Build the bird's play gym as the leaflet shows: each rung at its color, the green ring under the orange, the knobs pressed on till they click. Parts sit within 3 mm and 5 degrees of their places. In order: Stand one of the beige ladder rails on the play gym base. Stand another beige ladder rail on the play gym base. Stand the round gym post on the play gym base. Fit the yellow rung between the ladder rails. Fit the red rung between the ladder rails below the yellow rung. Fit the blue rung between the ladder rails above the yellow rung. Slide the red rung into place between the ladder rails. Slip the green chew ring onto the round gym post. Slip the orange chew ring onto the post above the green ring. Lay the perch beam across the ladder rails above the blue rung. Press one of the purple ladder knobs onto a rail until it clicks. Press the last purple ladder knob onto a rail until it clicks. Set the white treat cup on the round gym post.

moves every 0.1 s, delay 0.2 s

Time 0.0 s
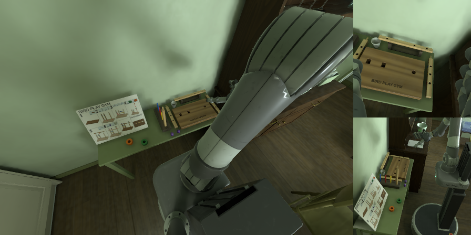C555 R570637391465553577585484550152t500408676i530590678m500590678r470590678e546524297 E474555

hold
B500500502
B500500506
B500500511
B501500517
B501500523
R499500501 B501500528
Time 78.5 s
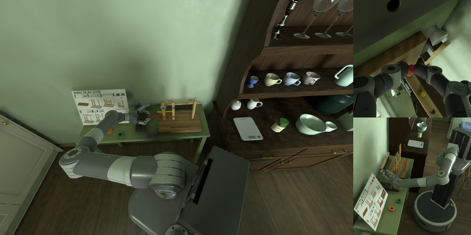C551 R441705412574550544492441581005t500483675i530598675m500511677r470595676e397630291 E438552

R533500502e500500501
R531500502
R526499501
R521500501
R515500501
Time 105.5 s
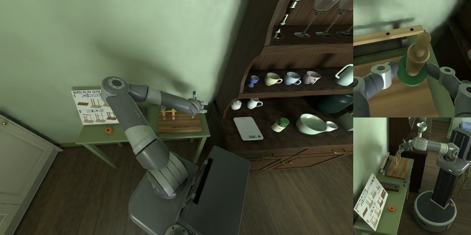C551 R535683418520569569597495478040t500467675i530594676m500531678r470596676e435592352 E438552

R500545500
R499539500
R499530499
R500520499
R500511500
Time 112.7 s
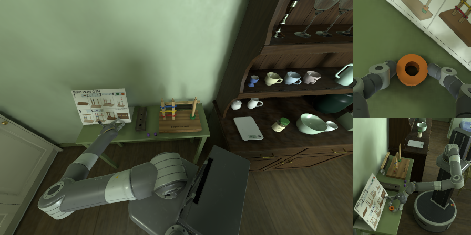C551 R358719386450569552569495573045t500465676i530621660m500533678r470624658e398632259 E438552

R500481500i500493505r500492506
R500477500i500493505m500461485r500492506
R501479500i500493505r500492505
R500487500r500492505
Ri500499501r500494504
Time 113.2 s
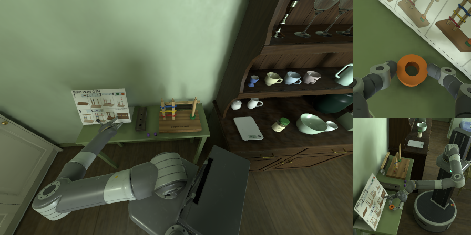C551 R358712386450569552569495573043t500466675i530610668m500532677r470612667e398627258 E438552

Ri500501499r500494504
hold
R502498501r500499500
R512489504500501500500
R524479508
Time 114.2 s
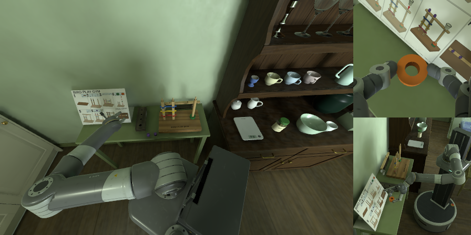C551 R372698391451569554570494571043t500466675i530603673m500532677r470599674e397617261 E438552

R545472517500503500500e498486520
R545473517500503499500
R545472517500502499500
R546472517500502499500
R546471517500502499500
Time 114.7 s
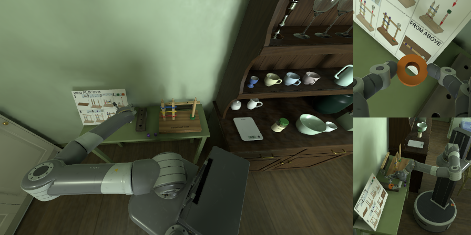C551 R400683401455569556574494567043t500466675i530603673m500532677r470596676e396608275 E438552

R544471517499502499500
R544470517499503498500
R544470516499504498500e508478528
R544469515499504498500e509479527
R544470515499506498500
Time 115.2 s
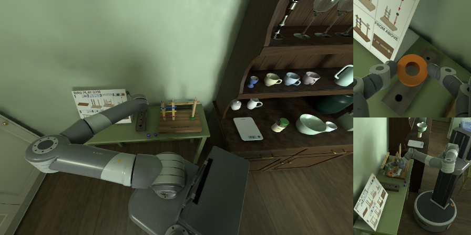C552 R422668410458570558576492564043t500466675i530603673m500532677r470596676e398597289 E438552

R545471515500508498500
R547474512500510498500
R549477509500512499500
R551482506500515499500e506497515
R553487504501516500500e504503516
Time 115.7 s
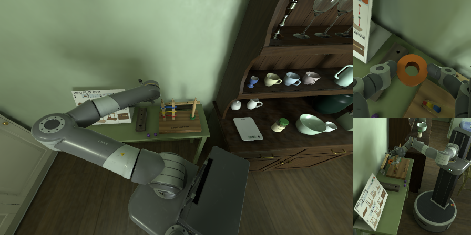C551 R447652418468572561583490554043t500466675i530603673m500532677r470596676e404586302 E438552

R553491502501516500500e505504518
R554494501501516500500
R555496499501517500500
R555497498502517501500
R554499498502517501500
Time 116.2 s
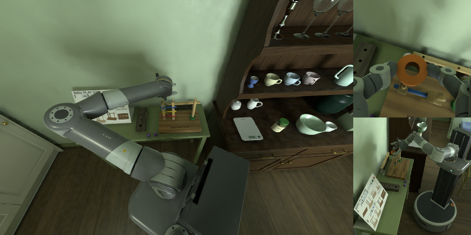C551 R477645420487572568596490528043t500466675i530603673m500532677r470596676e408585313 E438552

R555500498501517501500e510510526
R555500497501516501500e511511528
R554501497501516501500
R554503497501517501500
R553505497501516501500
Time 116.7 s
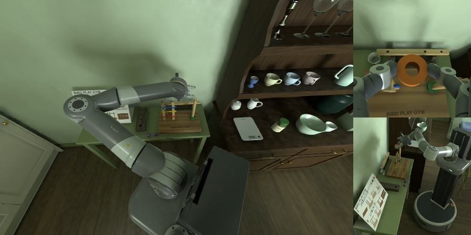C551 R508645419507570571600493497043t500466675i530603673m500532677r470596676e414588327 E438552

R544507497501514501500
R533508498501511500500
R517505499
hold
hold
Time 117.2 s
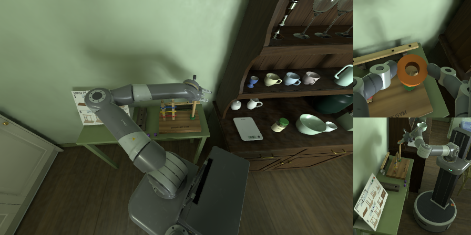C551 R533648418524569568595496470043t500466675i530603673m500532677r470596676e422592341 E438552

hold
R500506500500501500500
R500513500
R500520500e498518504
R500525500
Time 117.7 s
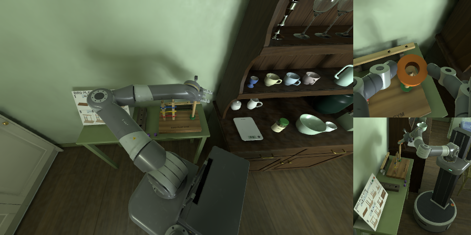C551 R535649418526569567595495468043t500466675i530603673m500532677r470596676e423594342 E438552

R499529500
R499530500
R500538499
R500546500
R500549500e501540504
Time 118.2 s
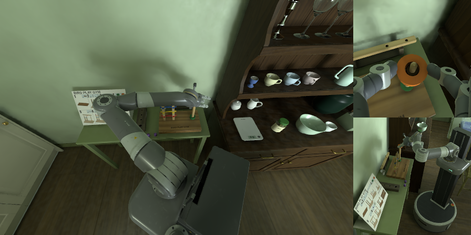C551 R535663418526569567595495468043t500466675i530603673m500532677r470596676e422604344 E438552

R500549500
R500550499
R500549499
R500542499
R500534499
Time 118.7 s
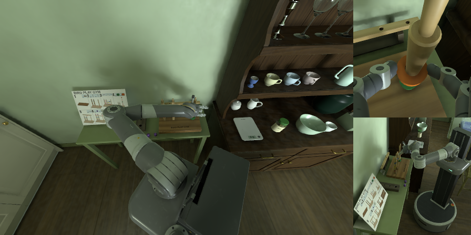C551 R535690418526569567595495468043t500466675i530603673m500532677r470596676e423624346 E438552

R499523500
R499513500
R500505500
R500501500
hold
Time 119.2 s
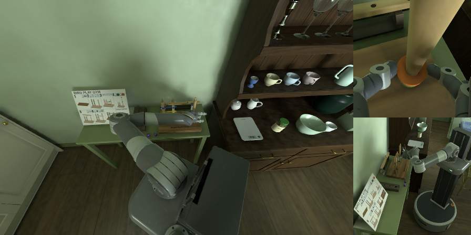C551 R535706417526569567595495468043t500466675i530603673m500532677r470596676e424636344 E438552

hold
Rt500515496m500466488r500498500
Rt500503504m500486500r500497501
Rt500474508i500498501m500515506r500497501
Rt500450502i500491503m500544504r500497501
Rt500448496i500494502m500548501
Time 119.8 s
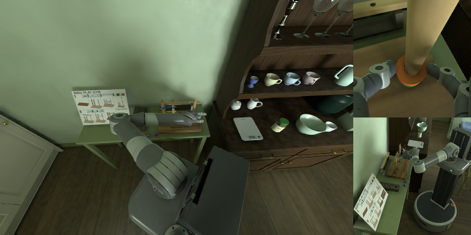C551 R535706418526569567595495468045t500463678i530603674m500531679r470593677e424636345 E438552

Rm500535496r500498501
Ri500496501m500520495
Rm500514496
Rt500496499
R502494495499502499500t500506499i500490500m500493499r500491500e496497497
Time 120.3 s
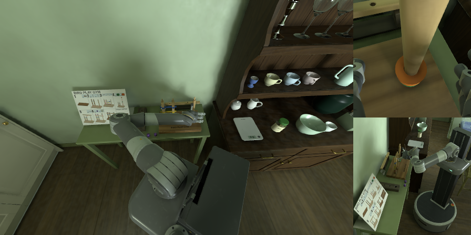C551 R535707418526569567595495468150t500410677i530593677m500583680r470591678e424636345 E438552

R506485486497507499500t500511500i500487500m500489500r500488500e492485496
R509479477496511499500t500511500i500489500m500490500r500489500e490472496
R512478471494515498500t500509499i500489499m500490499r500489499
R513478468493517498500t500507500i500489500m500490500r500489500
R512479468494518499500t500507500i500489500m500490500r500489500
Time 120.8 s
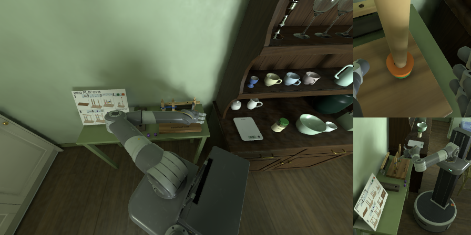C551 R538700410535572560590492457134t500419676i530578678m500577679r470577678e422630343 E438552

R511481469494519500500t500507500i500488500m500489500r500488500
R509482471494519501500t500507500i500488500m500489500r500488500
R508484473494518502500t500508500i500488500m500489500r500488500
R506485474495518503500t500509499i500488500m500489500r500488500
R504487478496518504500t500509499i500488500m500489499r500488500
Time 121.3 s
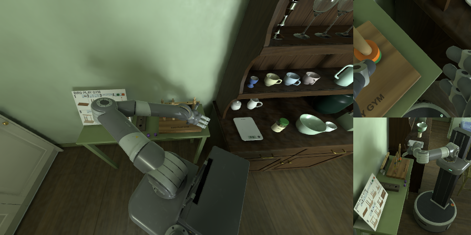C551 R544690393551577538571486431107t500430677i530559678m500560678r470559678e419605340 E438552

R503488481497517504500t500510500i500488500m500489500r500488500
R501489483498516505500t500510500i500488500m500488500r500488500
R498490484499517506500t500511500i500488500m500488500r500488500
R496491486500517508500t500511500i500489500m500488500r500490500
R494492488501517509500t500511500i500495500m500495500r500495500
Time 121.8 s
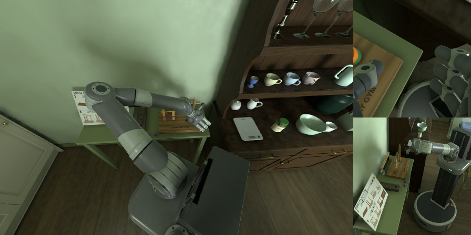C551 R545683381553583517547488413077t500443676i530541678m500543678r470541678e425583339 E438552

R493492490502517509500t500512500i500496500m500495500r500496500
R491493492502516510500t500512500r500498500
R489493495502515511500t500508500i500499500m500499500r500499500
R488493497503514512500t500506499i500496499m500495499r500496499
R485493499504513513500t500503500i500500499m500499500r500499500
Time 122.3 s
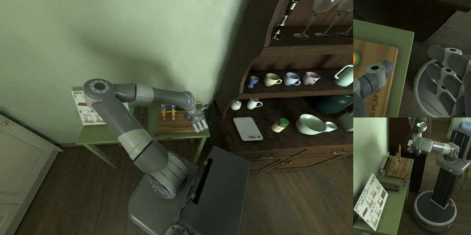C551 R540678375539592504517498401050t500460676i530533678m500533678r470533678e427578339 E438552

R482491501504512514500t500506499i500498500m500497500r500497500
R480488504505510515500t500513497i500495499m500495499r500495499
R477485509506506517500t500502500i500500501m500499500r500500499
R476480514507500516500i500503500m500503500r500503500
R477476520507492513500i500504501
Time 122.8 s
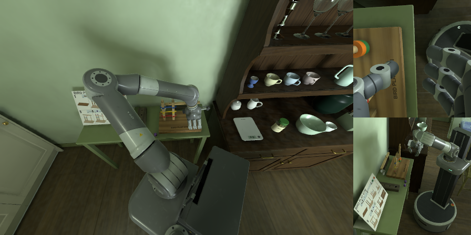C552 R531673376518598506497507400036t500469675i530529677m500529677r470529677e433569338 E438552

R478475528508487509500
R482478536509485505500
R486484542509485502500
R489491548508488500500
R492498552506492500500
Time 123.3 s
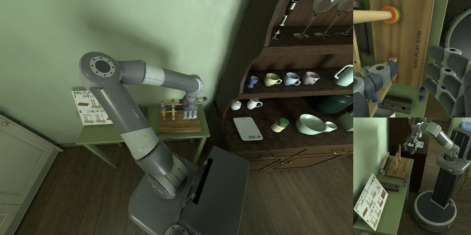C551 R518661394497597523516523404043t500466676i530533678m500533678r470532678e444551331 E438552

R494506553504496500500
R496512553503500500500
R496516552503502500500
R497521550502504500500e500536529
R498525548502505500500
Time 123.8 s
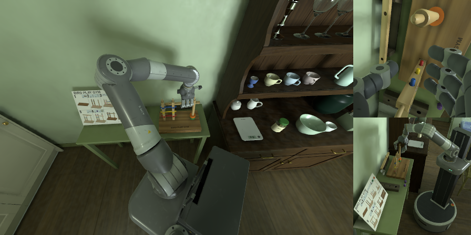C551 R515663420495596528522529407044t500466676i530533678m500533678r470532678e447558340 E438552

R498529546501505500500
R499533543501506500500
R500538538502506501500
R500543533502505501500
R500546526501504500500
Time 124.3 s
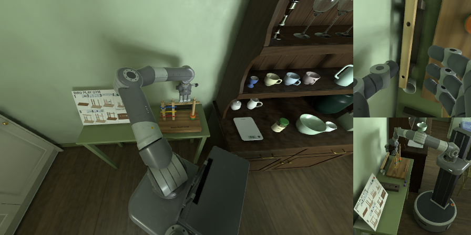C551 R513678445497596529514530405044t500466676i530533678m500533678r470532678e449578356 E438552

R500547518501503500500
R500539509501503500500e503528509
R501527503e500520505
R501515500e499511502
R501507499501500500500
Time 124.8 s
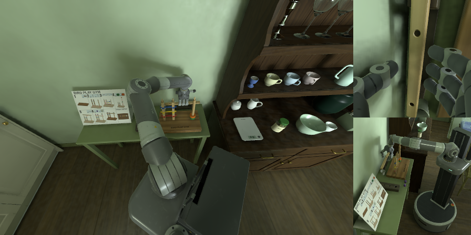C552 R513701456498595530508530405044t500466676i530533678m500533678r470532678e454599365 E438552

hold
hold
hold
R500506500
R500514500
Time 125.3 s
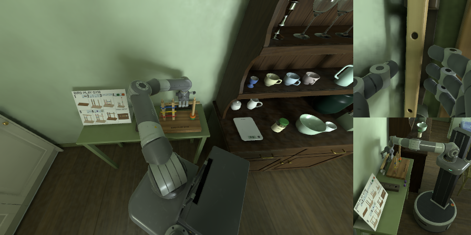C551 R513703456498595531508531405044t500466676i530533678m500533678r470532678e454600366 E438552

R500518500
R501517499498500500500
R500508497494500500500
R500500496490500500500
R500496495487500499500
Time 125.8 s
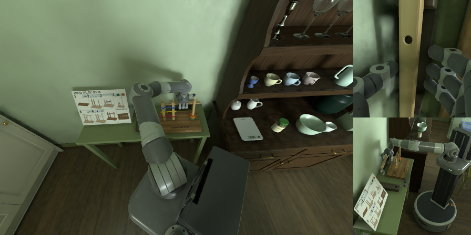C551 R513711455498596528508529404044t500466676i530533678m500533678r470532678e455604367 E438552

R501495493486500499500
R500495494488500499500
R501497496491500499500
R501499498495500499500
R500499500498500500500
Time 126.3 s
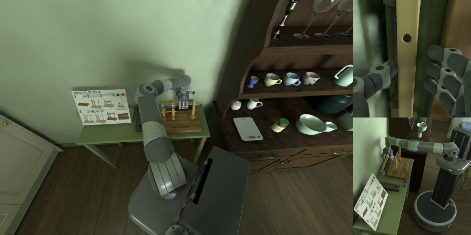C551 R513709452500600507508507401044t500465676i530533678m500533678r470532678e460608369 E438552

hold
Rt500504500i500495500m500496500r500497500
R500500500t500505500i500494500r500496500
Rm500496500r500496500
Rt500505500i500494500m500496500r500496500
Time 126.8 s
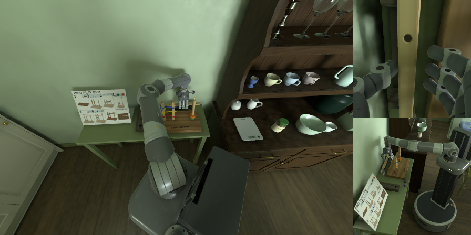C551 R513708452500600503508503400041t500467676i530530678m500531678r470531678e462609370 E438552

Rt500505500i500494500m500496500r500496500
Rt500505500i500494500m500496500r500496500
Rt500505500i500494500m500496500r500496500
Rt500500501i500498499m500496500r500496500
Rt500499500i500500499m500496500r500496500
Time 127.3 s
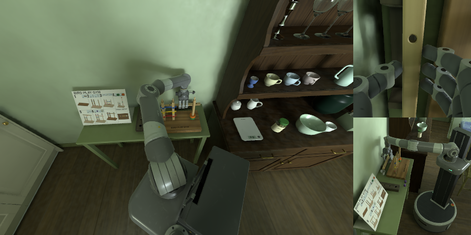C551 R513708452500600503508503400029t500473676i530522679m500525678r470525678e463609370 E438552

Rm500496500r500496500
Rm500496500r500501500
Rt500502499m500501500r500501500
Rt500512497i500496499m500497499r500496499
Rt500521493i500491497m500492497r500490497
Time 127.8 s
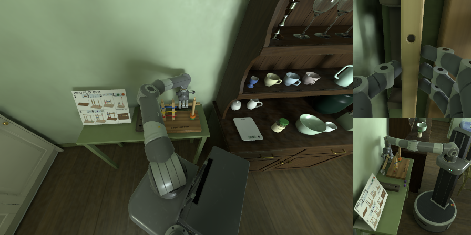C551 R513708452500600503508503400026t500471676i530522678m500521678r470522678e462609370 E438552

R500498499t500526489i500487495m500486495r500486495
R500489497t500524490
R500479495i500486496m500485495r500485495
R500474494
R500476494
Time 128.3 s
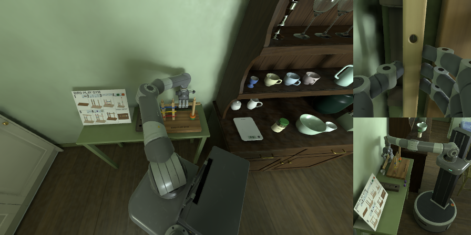C552 R514705451500600504508504400022t500476675i530521677m500521678r470522678e462608370 E438552

R500485497
hold
hold
hold
R493486497500496500500
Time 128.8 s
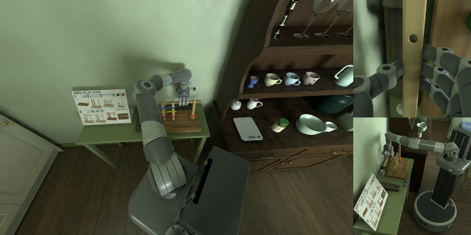C551 R514697449500600504508504400022t500476675i530521678m500521678r470521678e460601368 E438552

R484471495500492499500e485481490
R476460493500488498500e478476485
R472457490500485498500
R470455489500483498500
R469455488499483498500
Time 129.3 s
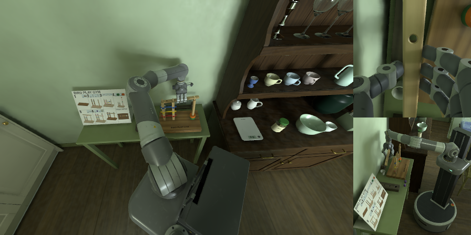C552 R505682446501600504525504403022t500476675i530521678m500521678r470521678e452590362 E438552

R469455487499482498500
R470455487499482498500
R472455486500482497500
R474456484501481497500
R478458482501481498500
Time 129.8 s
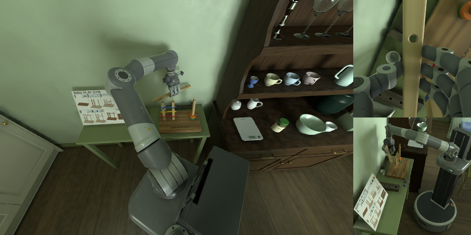C552 R488657439504600506556502417022t500476675i530521678m500521678r470521678e442572348 E438552

R485460481501481498500
R494467480502481498500i500485495
R501475479503482498500
R508483481503482497500e503476474
R511489485503482497500e506479479
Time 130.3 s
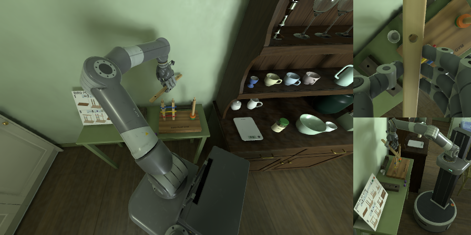C551 R482639430505599512580503440022t500476675i530521678m500521678r470521678e440557333 E438552

R511494488503482498500e510481483
R511496490502482497500e512483486
R510497492501482497500e513485489
R508498494501481497500
R507499495501481496500
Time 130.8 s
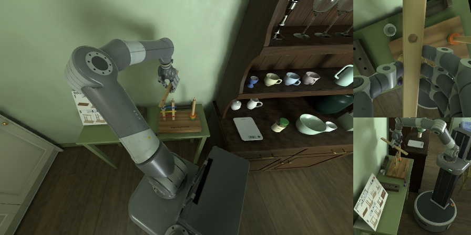C551 R487635423505598519596501471022t500476675i530521678m500521678r470521678e444545322 E438552

R506499495501482496500
R505499496500482496500
R506500496500482496500
R506501497500482497500
R505500497499482497500
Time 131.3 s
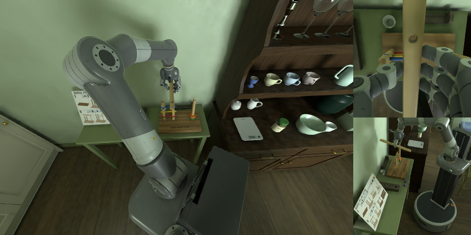C552 R492634420505597522599493510022t500476675i530521678m500521678r470521678e453537317 E438552

R505500498499482496500
R504501498499482496500
R505502498499482496500
R506502498499482497500t500522491i500485494m500484494
R505502498498481497500
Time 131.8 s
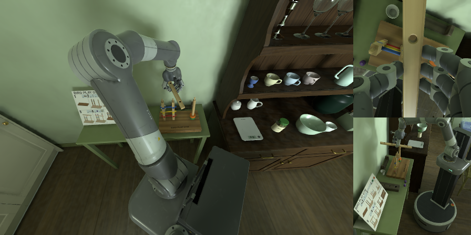C551 R494635419504597522589487543022t500476675i530521678m500521678r470521678e460534316 E438552

R505502498498481497500
R506502499498482497500
R506503499498482497500
R505504499497482497500
R506504499497482497500
